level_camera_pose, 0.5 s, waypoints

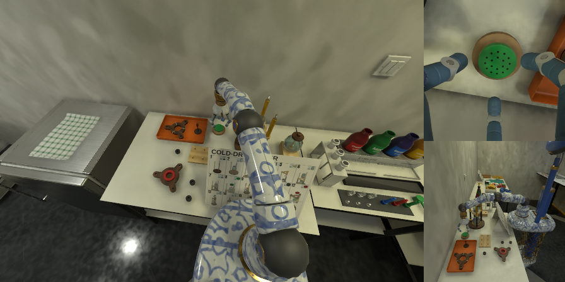R 49 697 661, 0 100 0, -91 0 42, 68, tips 0 -42 147, 36 21 147, -37 21 147. Base. Head 8 53. Camera 775, 0 80 60, 100 0 0
R512674415500600500409500542068t500500500i500500500m500500500 B500500500 E500500

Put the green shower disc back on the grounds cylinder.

R511685416500600500409500542068
